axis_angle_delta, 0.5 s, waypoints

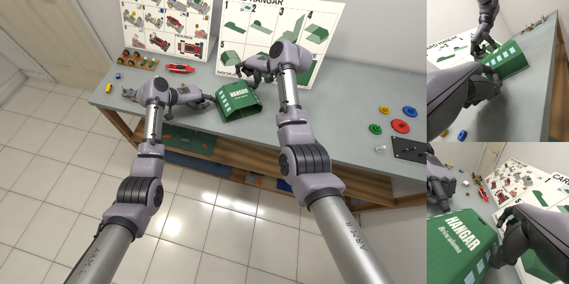R 757 -160 845, 8 22 -97, 79 59 19, 24, tips 15 20 108, 23 73 110, 5 44 75, -11 40 66, -27 38 59. L 678 17 784, 8 -37 -93, -40 84 -37, 0, tips 33 -78 95, 26 -109 122, 5 -40 64, -11 -37 59, -27 -36 55. Base. Head -3 64. Camera 222 -3 1401, 44 -2 -90, -5 -100 0

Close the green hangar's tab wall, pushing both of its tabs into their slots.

right position: -0.1 0.2 -0.2; rotation: 0.83 0.22 -0.51 0.2; gripper: 2.3; thumb: 0.4 0.1 0.1; index: 0.0 0.0 0.0; middle: 0.0 0.0 0.0; ring: 0.0 0.0 0.0; little: 0.0 0.0 0.0
left position: -0.4 1.3 0.6; rotation: 0.88 0.38 0.28 0.2; thumb: 0.0 0.0 -0.1; index: 0.1 -0.9 -0.4; middle: 0.0 0.0 0.0; ring: 0.0 0.1 0.1; little: 0.0 0.0 0.0
base: 0.0 0.0 0.0
head: -0.1 0.0
